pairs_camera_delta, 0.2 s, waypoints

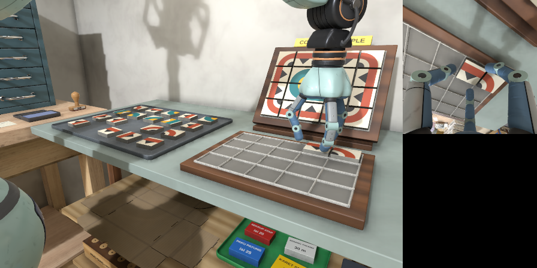R 250 8 538, 2 95 32, 81 17 -57, 63, tips 0 -37 146, 35 20 146, -35 20 147. Base. Camera 229, -1 -95 -31

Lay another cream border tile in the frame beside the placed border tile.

position x=+0 y=+0 z=+0 grip=-1 thumb thumb_x=+0 thumb_y=-2 thumb_z=+0 index index_x=-1 index_y=-2 index_z=+0 middle middle_x=+1 middle_y=-1 middle_z=+0 | base forward=+0 left=+0 turn_left=+0.0
